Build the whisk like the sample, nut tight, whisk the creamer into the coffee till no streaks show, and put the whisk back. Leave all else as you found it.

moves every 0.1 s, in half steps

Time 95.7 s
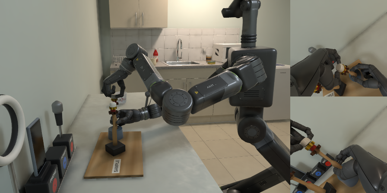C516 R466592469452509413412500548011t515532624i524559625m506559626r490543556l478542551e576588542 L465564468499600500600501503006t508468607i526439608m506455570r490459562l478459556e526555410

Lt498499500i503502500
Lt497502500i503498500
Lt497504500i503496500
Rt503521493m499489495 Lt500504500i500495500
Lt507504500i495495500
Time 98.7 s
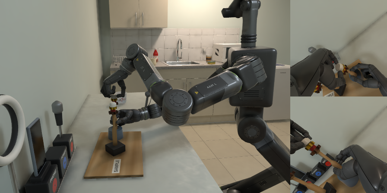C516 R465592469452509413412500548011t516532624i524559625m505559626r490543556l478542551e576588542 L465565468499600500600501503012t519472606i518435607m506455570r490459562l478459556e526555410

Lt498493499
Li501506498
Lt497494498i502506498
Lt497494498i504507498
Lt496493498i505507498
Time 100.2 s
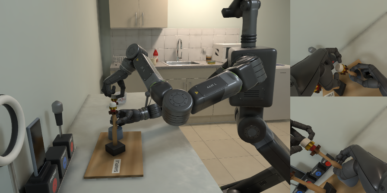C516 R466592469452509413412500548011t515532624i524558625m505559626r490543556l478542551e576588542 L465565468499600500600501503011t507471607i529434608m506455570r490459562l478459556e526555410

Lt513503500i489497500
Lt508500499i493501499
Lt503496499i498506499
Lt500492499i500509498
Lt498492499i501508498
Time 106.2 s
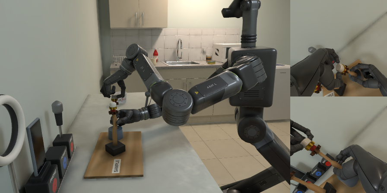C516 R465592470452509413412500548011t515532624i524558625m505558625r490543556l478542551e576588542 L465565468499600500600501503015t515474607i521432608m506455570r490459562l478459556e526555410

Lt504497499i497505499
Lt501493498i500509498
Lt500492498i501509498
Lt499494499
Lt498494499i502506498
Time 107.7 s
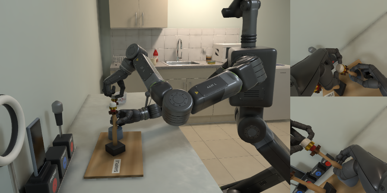C516 R466592469452509413412500548011t515532624i524558625m505559625r490543556l478542551e576588542 L465565468499600500600501503006t505468607i530439608m506455570r490459562l478459556e526555410

Lt503504500i497495500
L504498501t510504500i491495500
Lt514504500i487495500
Lt511502500i490498500
Lt506498499i495503499
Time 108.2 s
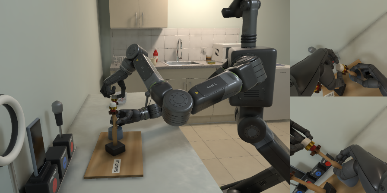C516 R465592469452509413412500548011t515532624i524558625m505559625r490543556l478542551e576588542 L465565468499600500600501503015t517474607i518432608m506455570r490459562l478459556e526555410

Lt502494499i500507499
Rt503521493i497487495 Lt501492498i502509498
Lt499493498i501507498
Lt498494498i501506498
Lt497494498i502506498
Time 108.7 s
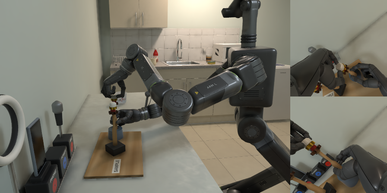C516 R465592470452509413412500548011t515532624i523558625m505558625r490543556l478542551e576588542 L465565468499600500600501503010t518471606i518437608m506455570r490459562l478459556e526555410

Lt496494498i503506498
Lt496493498i504507498
Lt496492498i504507497
Lt497491498i504508497
Lt498491498i503508497
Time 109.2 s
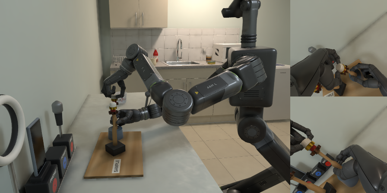C516 R465592469452509413412500548011t515532624i523558625m505558625r490543556l478542551e576588542 L465565468499600500600501503007t509469607i525438608m506455570r490459562l478459556e526555410

Li501508497
Lt497500500i502501500
Lt496503500i502497500
Lt497504500i502496500
Lt502504500i500495500
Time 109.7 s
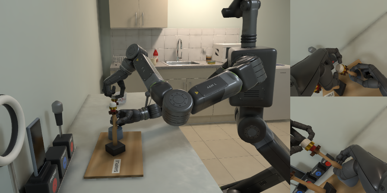C516 R466592469452509413412500548011t515532624i523558625m505558625r490543556l478542551e576588542 L465565468499600500600501503008t503469606i530438608m506455570r490459562l478459556e526555410

Lt508504500i493495500
Lt513504500i488495500
Lt513503500i489497500
Lt508500500i493501500
Lt503496499i498506499
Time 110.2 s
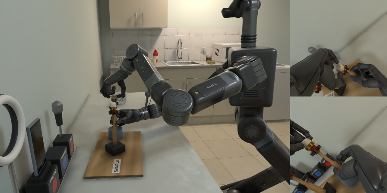C516 R465592469452509413412500548011t515532624i523558625m505558625r490543556l478542551e576588542 L465565468499600500600501503015t518474607i518432608m506455570r490459562l478459556e526555410

Lt501492499i501509498
Lt499492498i501508497
Li501506498
Lt498494498i502506498
Lt497494498i503506498
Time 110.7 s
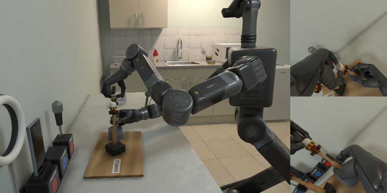C516 R465592470452509413412500548011t515532624i523558625m505558625r490543556l478542551e576588542 L465565468499600500600501503010t518471607i518437608m506455570r490459562l478459556e526555410

L501498502t496493498i504506498
Lt495492498i504507497
Lt496491498i504508497
Lt497491498i503508497
Lt498491498i501508497
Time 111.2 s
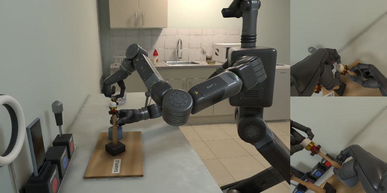C516 R465592469452509413412500548011t515532624i523558625m505558625r490543556l478542551e576588542 L465565468499600500600501503007t508469607i527438608m506455570r490459562l478459556e526555410

Lt497498500i502502500
Rt502521492 Lt497501500i502499500
Lt497503500i503497500
Lt500503500i502496500
Lt505504500i496495500
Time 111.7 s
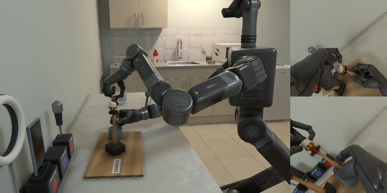C516 R466592469452509413412500548011t515532624i523558625m505558625r490543556l478542551e576588542 L465565468499600500600501503008t504469606i531437608m506455570r490459562l478459556e526555410

Lt512504500i490495500
Lt514504500i487496500
Lt510501500i491499500
Lt505497499i496504499
Lt501493499i500508498
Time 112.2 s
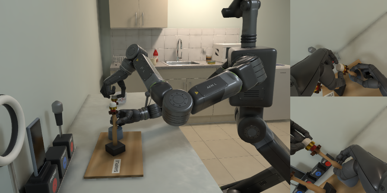C516 R465592470452509413412500548011t515532624i523558625m505558625r490543556l478542551e576588542 L465565468499600500600501503014t519473607i517433608m506455570r490459562l478459556e526555410

Lt500492498i501509498
Lt499494498
Lt498494498i501506498
Lt497494498i503506498
Lt496493498i504506498
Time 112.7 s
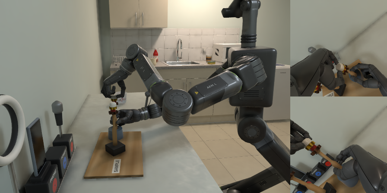C516 R465592470452509413412500548011t515532624i523558625m505558625r490543556l478542551e576588542 L465565468499600500600501503010t516471607i518437608m506455570r490459562l478459556e526555410

Lt496493498i505507497
Lt496492498i504508497
Lt497491498i503508497
Lt498491498i501508497
Lt500491498i500507497
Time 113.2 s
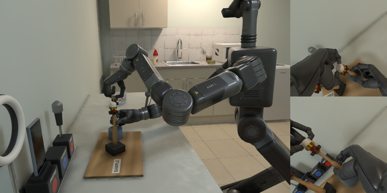C516 R465592469452509413412500548011t515532624i523558625m505558625r490543556l478542551e576588542 L465565468499600500600501503005t507468607i527440608m506455570r490459562l478459556e526555410

Lt498500500i503500500
Lt496503500i503496500
Lt497504500
L504498501t502504500i498495500
Lt509504500i492495500
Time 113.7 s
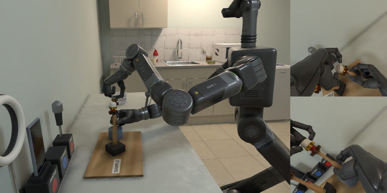C516 R466592469452509413412500548011t515532624i523558625m505558625r490543556l478542551e576588542 L465565468499600500600501503010t504470607i530436608m506455570r490459562l478459556e526555410

Lt514504500i488495500
Lt512502500i490498500
Lt507499499i494502499
Lt503495499i499506499
Lt501492498i501509498
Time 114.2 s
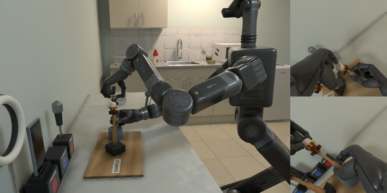C516 R465592470452509413412500548011t515532624i523558625m505558625r490543556l478542551e576588542 L465565468499600500600501503013t519473606i518435607m506455570r490459562l478459556e526555410

Lt499493498i501508498
Lt498494498
Lt497494498i502506498
Lt496493498i503506498
Lt496493498i505506498
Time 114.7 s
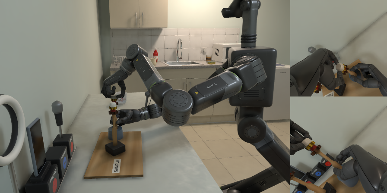C516 R465592470452509413412500548011t515532624i523558625m505558625r490543556l478542551e576588542 L465565468499600500600501503010t516471607i519437608m506455570r490459562l478459556e526555410

Lt496492498i505507498
Lt496491498
Lt496491497i502508497
Lt498491497i501508497
Lt496498499i503502499
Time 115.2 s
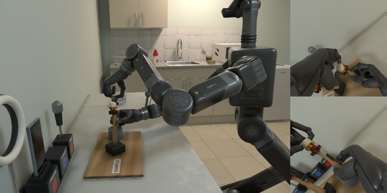C516 R465592469452509413412500548011t515532624i523558625m505558625r490543556l478542551e576588542 L465565468499600500600501503006t508469607i528440608m506455570r490459562l478459556e526555410

Lt495500500i503498500
Lt496503500i503496500
Lt500504500i501495500
Lt507504500i495495500
Lt512504500i489495500
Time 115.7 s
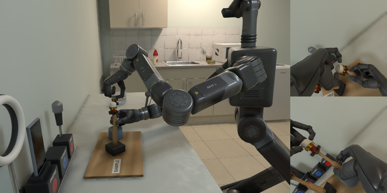C516 R466592469452509413412500548011t515532624i523558625m505558625r490543556l478542551e576588542 L465565468499600500600501503011t506471607i530435608m506455570r490459562l478459556e526555410

Lt513503500i487496500
Lt509500500i492500500
Lt504497499i497505499
Lt501493498i500509498
Lt501492498i501509498
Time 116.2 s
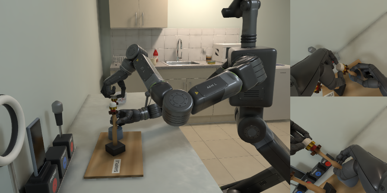C516 R465592470452509413412500548011t515532624i523558625m505558625r490543556l478542551e576588542 L465565468499600500600501503011t518472606i518436607m506455570r490459562l478459556e526555410

Lt499494499
Lt498494498i502505498
Lt497494498i503505498
Lt496493498i504506498
Lt495492498i504507498
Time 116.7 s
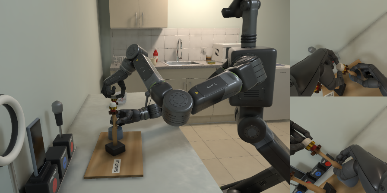C516 R465592470452509413412500548011t515532624i523558625m505558625r490543556l478542551e576588542 L465565468499600500600501503009t516471607i521437608m506455570r490459562l478459556e526555410

Lt495491498i504507498
Lt497491498i503507498
Lt498492497i502507497
Lt499495499
Lt499500500i501501499
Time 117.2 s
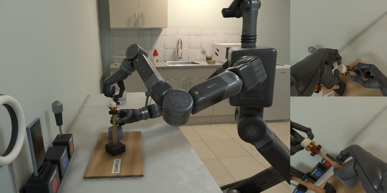C516 R466592470452509413412500548011t515531624i523557625m505558625r490543556l478542551e576588542 L465565467499600500600501503000t509462605i527443607m506455570r490459562l478459556e526555410

Lt496506501i503496500
Lt494508501i504494501
Lt497508501i503494501
Lt504506501i497494501
Lt510504500i491494500
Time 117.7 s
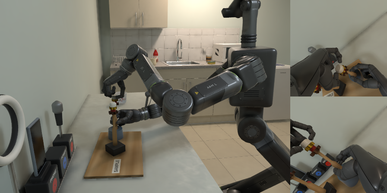C516 R466592469452509413412500548011t515531624i523557625m505558625r490543556l478542551e576588542 L465565468499600500600501503010t505471606i530436608m506455570r490459562l478459556e526555410

Lt513503500i489496500
Lt499500500i501500500
Lt501501500i499499500m500501503r500500502l500500501
Lt503502500i495499500m500501505r500502504l500500502
Li493498500
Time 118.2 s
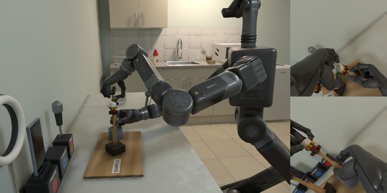C516 R465592469452509413412500548011t515531624i523558625m505558625r490543556l478542551e576588542 L465565468499600500600501503015t513474607i521431608m506456572r490459564l478459557e526555410

Lt504495500i496505500r500501503l501502503
Lt502495500
Lt501500500i500505500
Li501505500
Lt500501499i500501499r500499499
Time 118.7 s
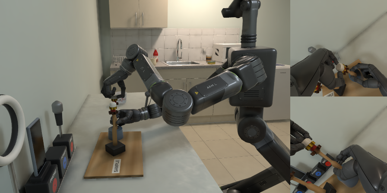C516 R465592469452509413412500548011t515531624i523558625m505558625r490543556l478542551e576588542 L465565468499600500600501503012t517474607i518437608m506457574r490460567l479461560e526555410

Lt500498499i500502499m500500497r500499498l500499498
Li500500499r500500497
Lt500497499i500502499m500500497r500500497l500500497
Lm500500497r500500497l500500498
Lm500500497l500499498
